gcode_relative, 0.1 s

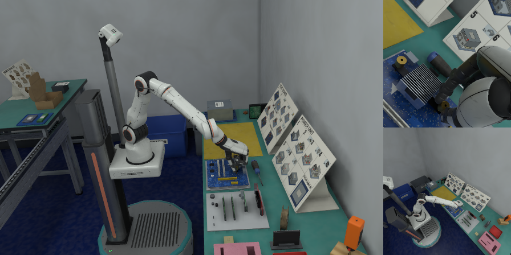R 610 -266 53, 0 -1 -100, 96 28 -1, 0, tips 10 54 177, 33 77 178, 9 64 99, -14 59 88, -31 58 79. Base. Camera 513 -1717 1048, -7 89 -46, 100 3 -9

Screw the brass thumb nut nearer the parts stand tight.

M100 (thumb) 1.8 0.2 -0.7
M100 (index) -1.1 0.7 -0.4
